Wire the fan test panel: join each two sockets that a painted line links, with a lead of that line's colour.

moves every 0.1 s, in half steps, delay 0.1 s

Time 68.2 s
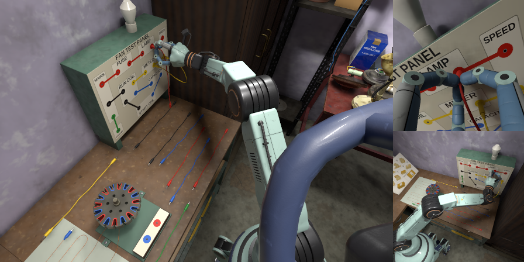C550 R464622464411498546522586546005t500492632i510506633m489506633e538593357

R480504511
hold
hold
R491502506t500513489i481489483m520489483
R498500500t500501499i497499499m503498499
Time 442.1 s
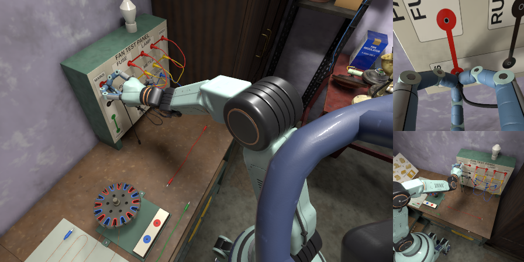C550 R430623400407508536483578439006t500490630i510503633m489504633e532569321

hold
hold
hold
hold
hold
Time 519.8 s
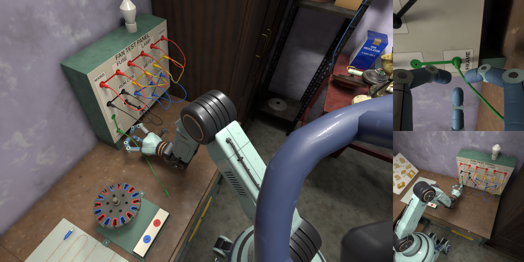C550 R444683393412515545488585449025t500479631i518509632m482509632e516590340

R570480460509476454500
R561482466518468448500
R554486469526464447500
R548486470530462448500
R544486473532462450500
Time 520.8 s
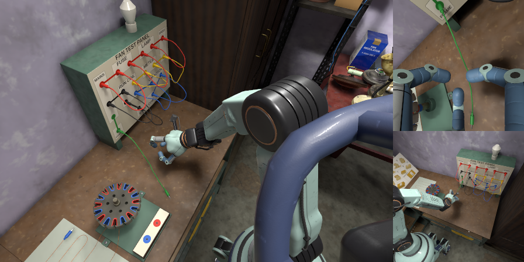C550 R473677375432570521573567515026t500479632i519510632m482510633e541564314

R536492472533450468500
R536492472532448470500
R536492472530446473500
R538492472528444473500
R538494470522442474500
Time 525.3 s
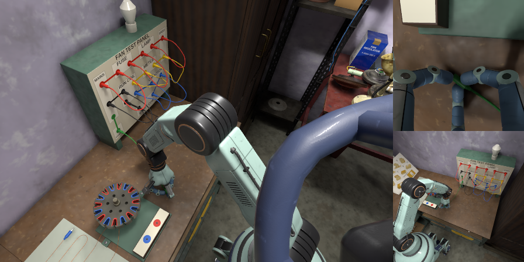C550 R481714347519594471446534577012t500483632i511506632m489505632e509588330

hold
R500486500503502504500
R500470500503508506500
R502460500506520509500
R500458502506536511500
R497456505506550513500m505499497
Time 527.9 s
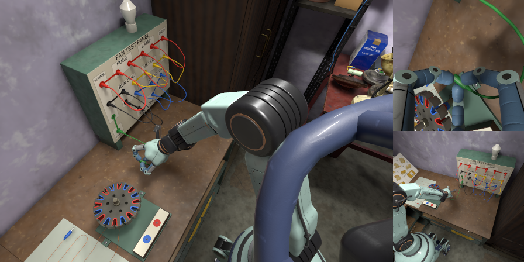C550 R455681365434575507567563462011t500484632i511506632m489505632e532568318

R475486518461550525500
R475486520460548527500
R473484521458546527500
R471484521458544529500
R469484521458544531500
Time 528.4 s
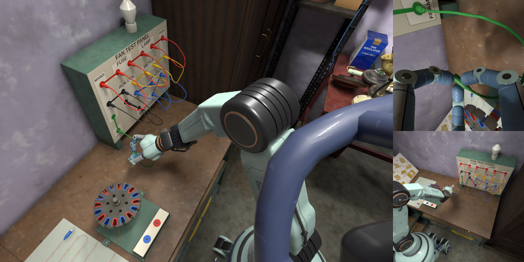C550 R448677370422562513525550417011t500484632i511506632m489505632e529570321

R469484523458542531500
R468484526457540533500
R462486528457538535500
R456488529459536537500
R454492530469528531500
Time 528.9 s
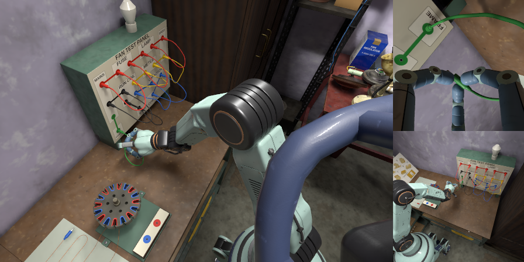C550 R438672377413543523480511403011t500484632i511506632m489505632e524575325

R452494528480520526500
R452496526492508515500
R455498524502502510500
R474500514
R491502506m506500497
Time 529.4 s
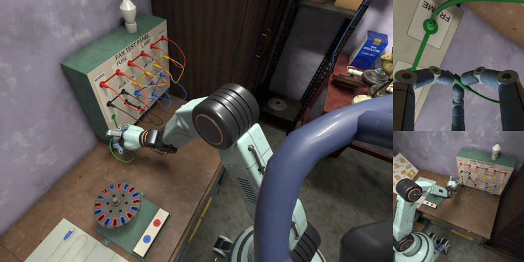C550 R425670384409530528469495405011t500484632i511506632m489505632e517582329

R500500500
hold
Rm505499497
R498500500t500502499i493499496m507498496
R489500506t500505497i489497493m510496493
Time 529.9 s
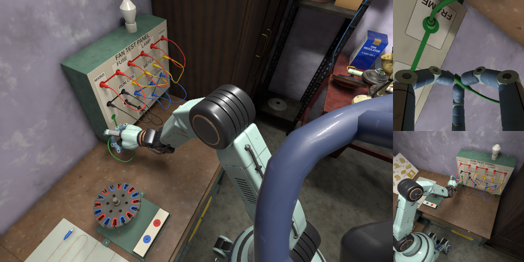C550 R425670385409530529469495405011t500484632i512506632m490506632e517582329

R480500511t500507496i486495491m513495491
R474500514m513495490
R476500514t500506496
R488500516502504500500
R505500515504510497500m513495491
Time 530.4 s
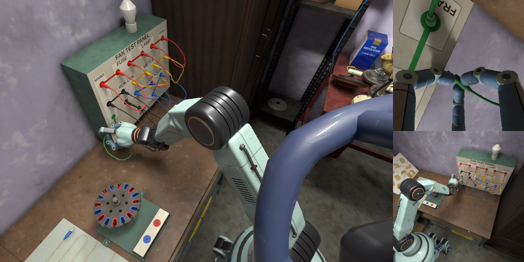C550 R419670388409530530468496405010t500485631i511506632m490506632e514584331

R512500514504514497500
R513500516504514497500
R511500518504514499500i488494491m512494491
R511498516504512499500
R508500509
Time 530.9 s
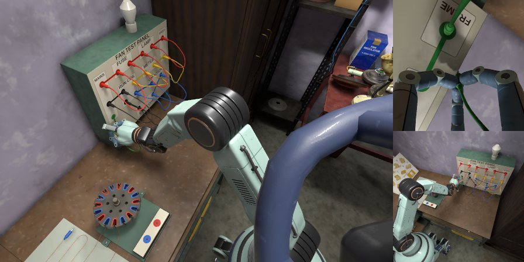C550 R422670392414530541457500410007t500489629i511505632m490505632e514584329

R500500500500500500500
hold
hold
Rm511495492
hold
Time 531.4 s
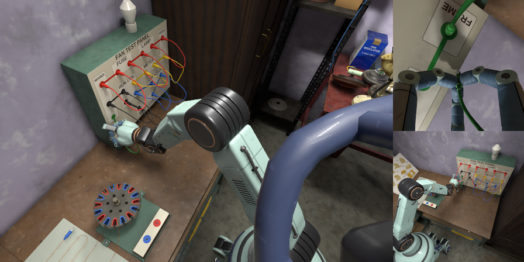C550 R422670392414530541457500410007t500489629i511504632m490504632e514583329

hold
R503500506500502500500t500502498i489495492
R506502509500504500500
R508502511500504500500
hold
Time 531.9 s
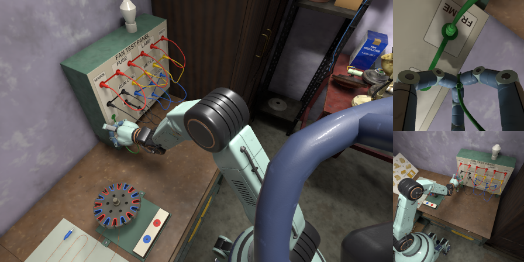C550 R423670392415530542455500410007t500489629i511505632m489505632e514583329

R520500499504500497500t500504499i486493491m514493491
R542496487509498490500
R554492481526490484500
R552490483547482480500t500505498i486494490
R547490490559478476500m514494490
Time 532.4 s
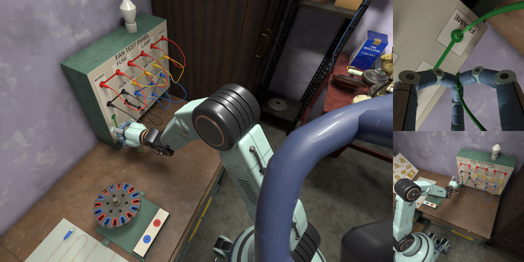C550 R433669390415530543462522410006t500489629i511504632m490504633e519579327

R542488497563480476500i486494490
R539486502563482477500
R537486506565482479500
R534484511565484479500
R529482518565486479500
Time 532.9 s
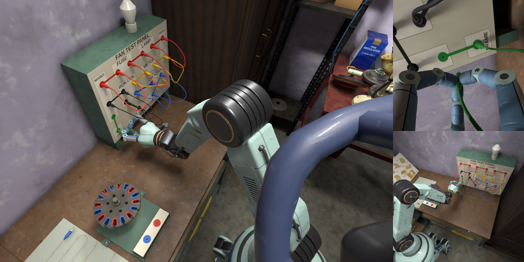C550 R443665391413522545487576437006t500489630i511504633m490504633e524577328

R502486524555488487500
R466496528538488496500
R450502528524490500500
R452502526513494504500
R468500517505498505500
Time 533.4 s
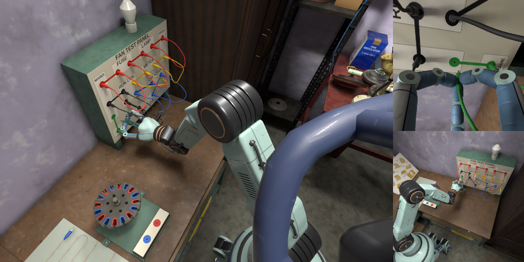C550 R436663397410511542495594465006t500489630i511504633m490504633e520583334

hold
hold
hold
R496500503501500504500
R492500503503500508500
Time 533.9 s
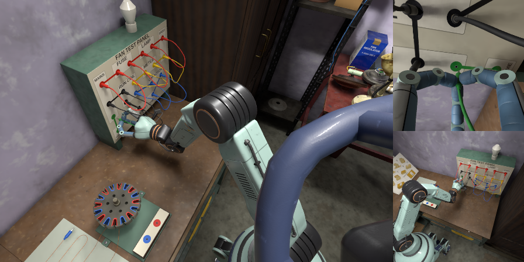C550 R435663398410509542493594465006t500489630i511504633m490504633e518584335

R490502504504500510500
R490502504502500510500
R489500506
R487498506
R487500506
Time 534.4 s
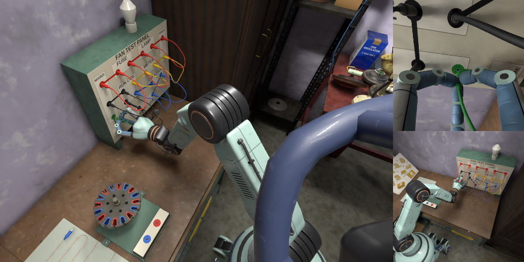C550 R432663400409502542487593467006t500489630i511504633m490504633e516588337

R489500506
R492500503
hold
hold
hold
R494500503t500507496i484493487m516492487
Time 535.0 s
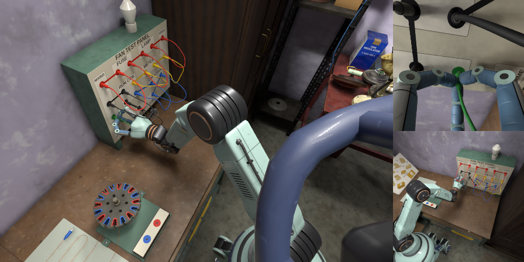C550 R430663400409502542487593467006t500489630i511504633m490504633e515588337

R491500506t500510494i481491484m519491484
R489502506i480491484m520491483
R489502506t500507496i485493488m516493488
R492500503t500502499i494497497m506497497
R496500503t500499500i501500500m499500500
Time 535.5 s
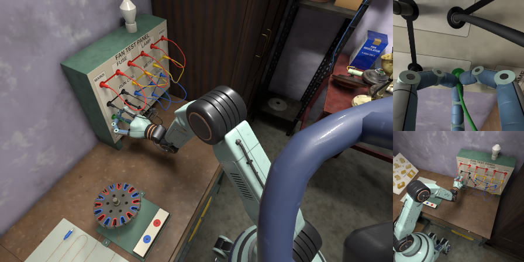C550 R429663401409502542487593467006t500489629i510504633m490504633e515589337

R498500502t500496500i503501500m497501500
Rt500495501i503502500m497502500
hold
Rt500501500
Rt500501500i502501500m498501500
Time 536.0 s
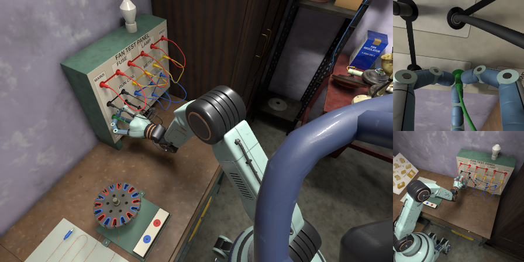C550 R429663401409502542487593467014t500485630i514506633m487506633e515589337

R502500498t500500501i502502500m498502500
R506502497502502502500t500498502i501502500
R511502494503506504500t500498502i498501499m502501499
R515502491503506506500t500500502i498500500
R515500491503504506500m502500500
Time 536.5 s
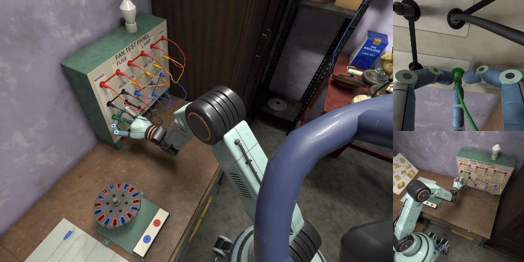C550 R431663400411500545484594469015t500484632i514508633m487507633e514589337

R510500496
hold
hold
Rt500505500i495497500m505497500
hold
Rt500505500i495497500
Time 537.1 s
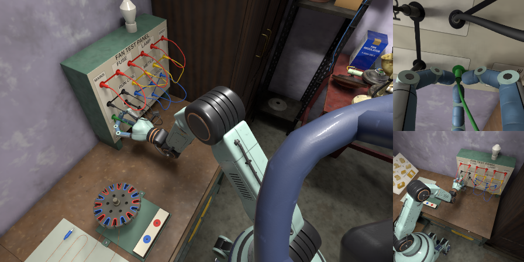C550 R432663399411498546482594470007t500489633i510506633m490506633e514589337

Rt500505499i495497499m505497499
Rt500505500i495497500m501500500
Rt500504497i494497496m506497496
Rt500505496i494496495m507496495
R492500503t500505496i493495494m508495494
R489500506t500506496i492495494m509495494
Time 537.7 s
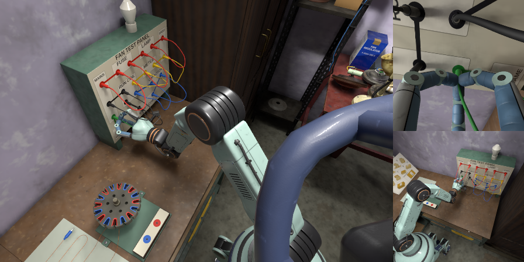C550 R432663399411498546482594469002t500492633i507504633m492505633e514589337

R485500509i491495494
R483500509t500507495i491494493m510494493
R483500509t500508495i490494492m511494492
R480500511i489494492m512493492
R478500512t500509495
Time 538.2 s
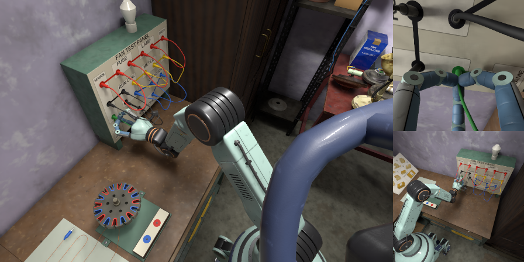C550 R431663400411498546482594469002t500492632i507505632m491505632e514590337

R476500514t500509495i488493492m513492492
Rt500510494i487492491m514492491
hold
Ri486491490m515491490
Rt500511493i485491489m516491489
R478500512
R489500508t500507495i490494492m511493492
R498500502t500499499i499499498m502498498
R500500502t500491500i507504500m494503500
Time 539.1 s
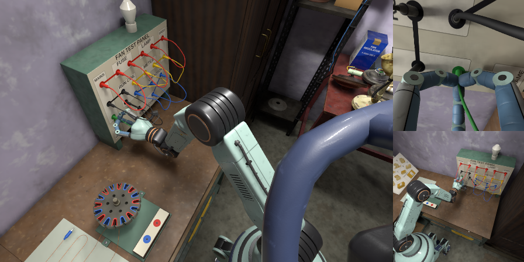C550 R431663400411498546482594469002t500492632i507505632m492505632e514589337

R500500502t500490500i508505500m493504500
Rt500491501i509505501m492505501
Rt500497501i504502501m496503501
Rm499501500
R504498497t500497500i503502500m497502500
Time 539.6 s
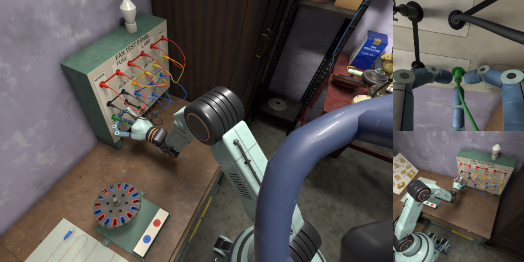C550 R431663400411498546482594470021t500481633i516509632m484509633e514590337

R525492490497502496500
R551486479495504495500
R576474469495506495500
R590468465493508493500
R587472463485502484500
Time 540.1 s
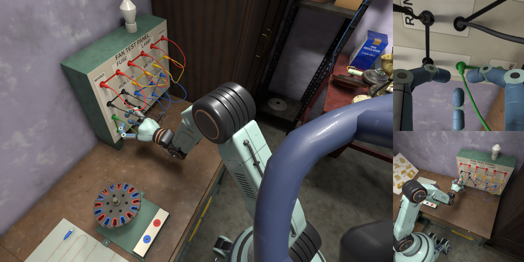C550 R444659395413503549485593467027t500478633i518511632m482511633e523579331

R579484463478496475500
R571490466475492470500
R567490467474490464500
R564492469478490463500
R560492470484494466500
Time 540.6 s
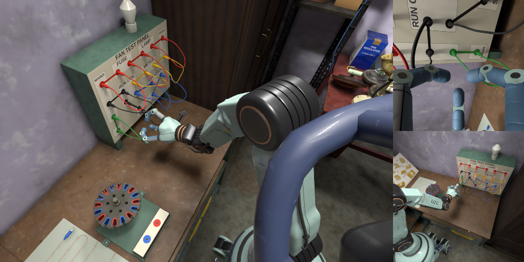C550 R464656386416535541510585449027t500478633i519511632m481511633e541563313

R554490473491496471500
R551486475496498474500
R543488479499500480500
R536488482499502484500
R520492489
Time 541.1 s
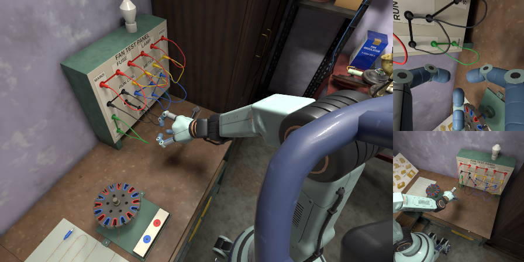C550 R479654379426555537530578445027t500478633i519511632m481511633e551558298

hold
hold
hold
hold
hold
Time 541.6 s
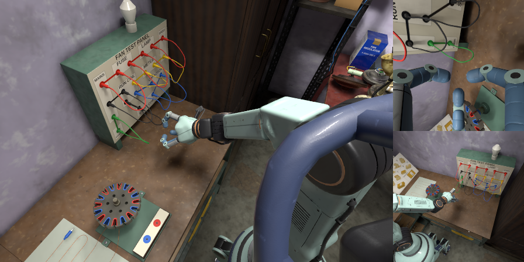C550 R480653378427557537532577444027t500478633i519511632m481511633e552558297

hold
R498500498
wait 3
Rt500489501i510506502m490506502
Rt500486507i519510513m481511513
Rt500469514i528516514m471517514
